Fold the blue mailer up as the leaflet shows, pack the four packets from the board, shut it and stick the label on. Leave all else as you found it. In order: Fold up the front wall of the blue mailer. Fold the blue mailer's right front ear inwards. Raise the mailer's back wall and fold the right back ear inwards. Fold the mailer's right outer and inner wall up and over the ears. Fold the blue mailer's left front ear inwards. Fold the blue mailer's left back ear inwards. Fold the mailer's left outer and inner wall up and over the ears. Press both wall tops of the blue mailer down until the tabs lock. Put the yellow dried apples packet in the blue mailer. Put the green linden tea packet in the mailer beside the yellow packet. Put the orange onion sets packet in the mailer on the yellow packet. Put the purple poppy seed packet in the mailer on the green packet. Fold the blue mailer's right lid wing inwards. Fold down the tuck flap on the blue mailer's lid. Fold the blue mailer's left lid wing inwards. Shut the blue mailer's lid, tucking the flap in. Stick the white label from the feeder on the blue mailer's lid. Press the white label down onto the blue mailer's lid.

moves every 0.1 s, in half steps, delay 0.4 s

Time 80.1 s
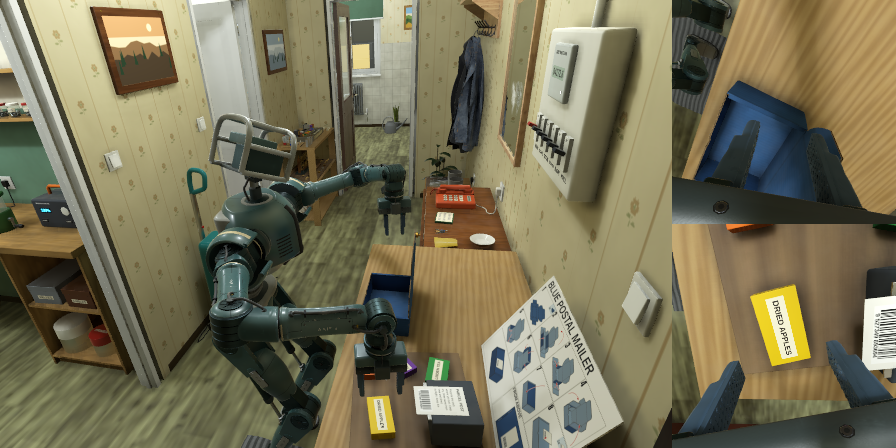C526 R511692409500600500600500501074e437629407 L541663555501599490600499501044e515631628

R499548502
R498528499
hold
hold
hold
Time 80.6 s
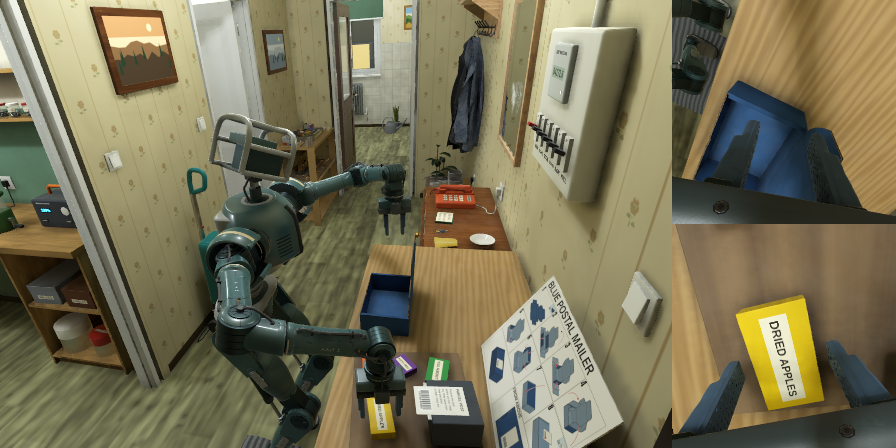C526 R511708410500600500600500502074e439634407 L541663555501599490600499501044e515631628

hold
hold
R502498501
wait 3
R500500500500500500497
hold
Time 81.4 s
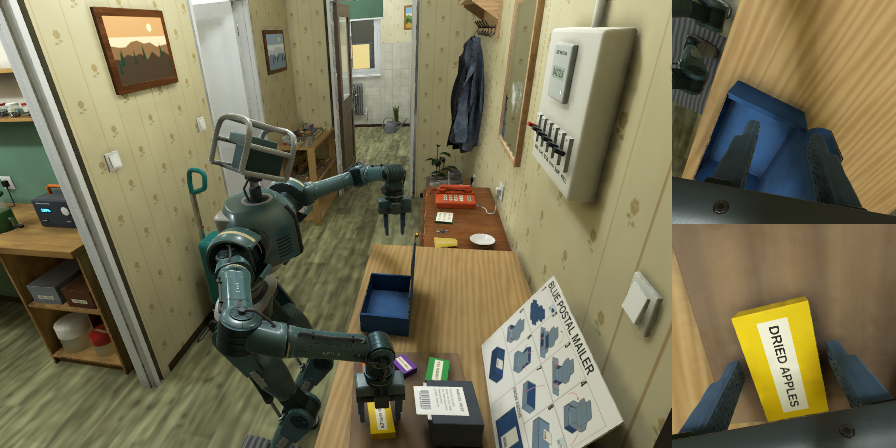C526 R511709410500600500600500502074e439634407 L541663555501599490600499501044e515631628

hold
R500500500500500500497
hold
R500500500500500500497
hold
R500500500500500500497
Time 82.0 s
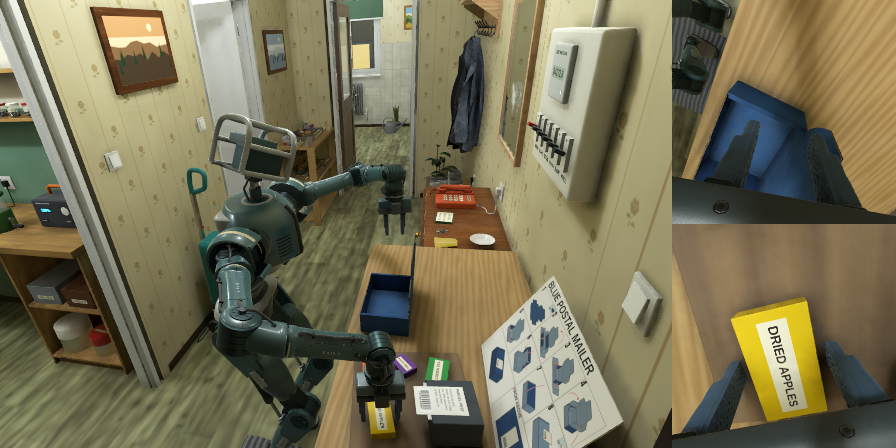C526 R511709410500600500600500502068e439634407 L541663555501599490600499501044e515631628

hold
R500500500500500500497
hold
R500500500500500500497
hold
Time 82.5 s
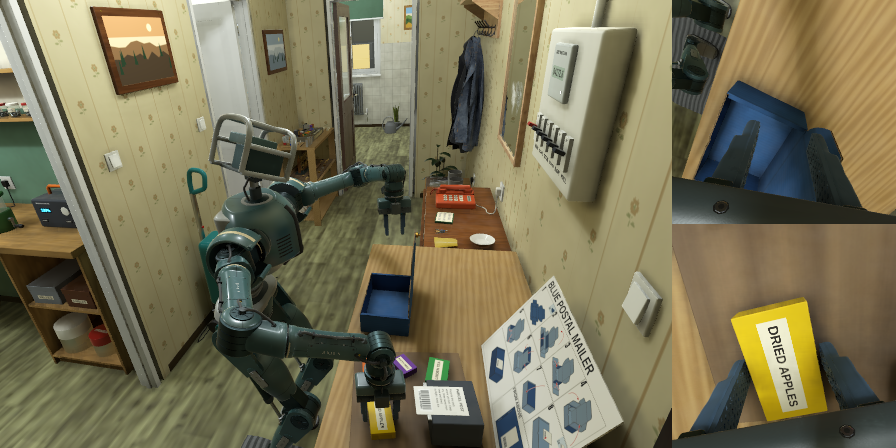C526 R511709410500600500600500502062e439634407 L541663555501599490600499501044e515631628

R500500500500500500497
hold
hold
R500500500500500500497
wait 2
R500462500 L503488499500516500500
R501424498e491472500 L509478496502532501500
R502402501 L526478489502534501500
R501404503 L547482479502528501500
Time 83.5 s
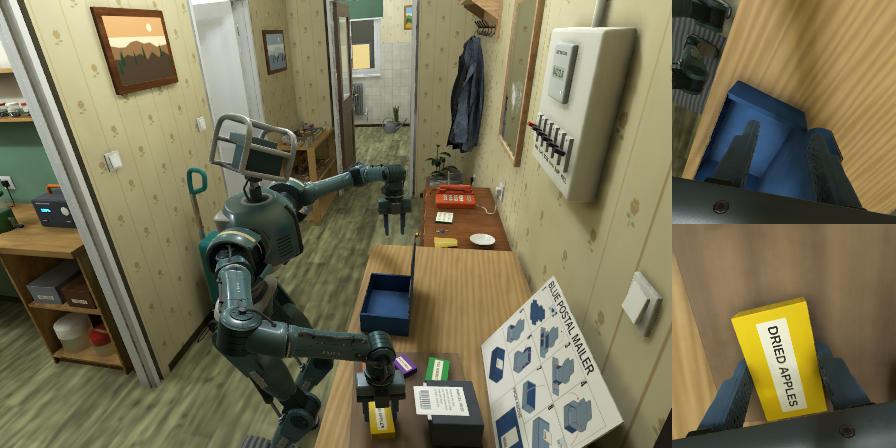C526 R511709410500600500600500502055e439634407 L541663555501599490600499501044e515631628

R501424512500496500500 L569492470502516501500e521486441
R501454525500492500500 L580500466501506498500e518486437
R501480555499482502500 L554504478e509490460
R502496584499474502500 Le502496487
R503500600500470500500
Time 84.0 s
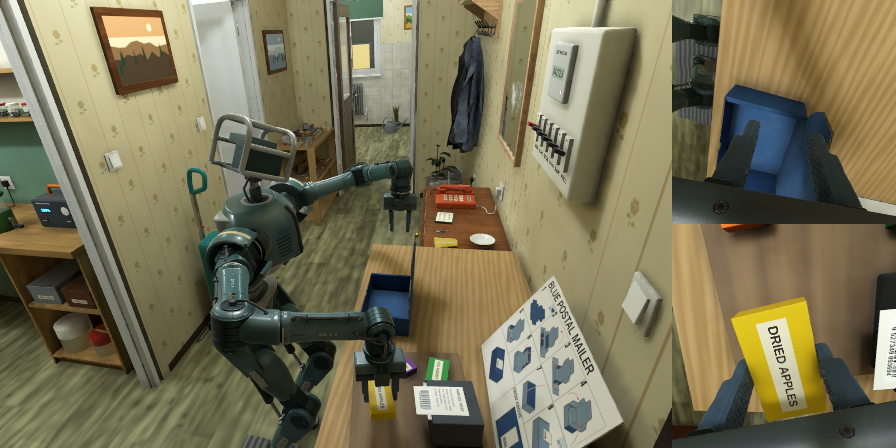C526 R511688410500600500600500503055e437627407 L549658552497600491597501476044e519629618

R503504605502468501500e529490508
R503508605502468501500e537488512
R503506605502466501500e539486515
R503504605502466501500e547484522 L500500500
R503502605501468498500
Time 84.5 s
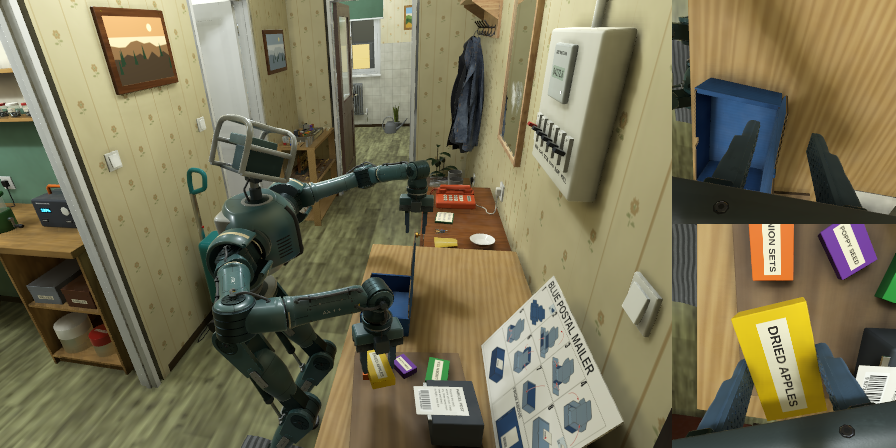C526 R512684430500600499597500524055e441626409 L558659548498600492597500475044e520627613

R505504606501468498500
R510506604502468501500
R518506601502468501500
R525506600500466500500e572490552
R533504598500466500500e574490562
